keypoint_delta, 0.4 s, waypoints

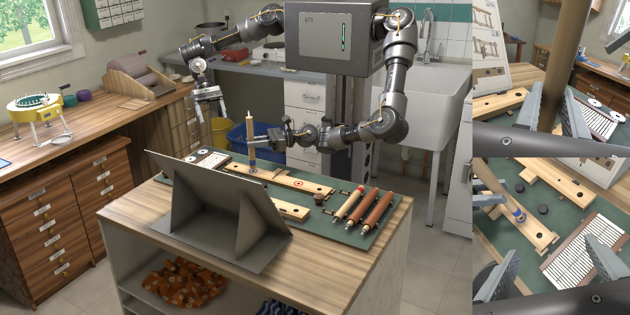R -136 623 1550, 22 74 -63, -94 0 -33, 80. L -3 680 1431, -99 0 -11, -11 0 99, 23. Base. Camera 826, -4 46 89, 100 8 0

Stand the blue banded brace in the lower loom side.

R499500500 L500510500503499478498499522 B500500500
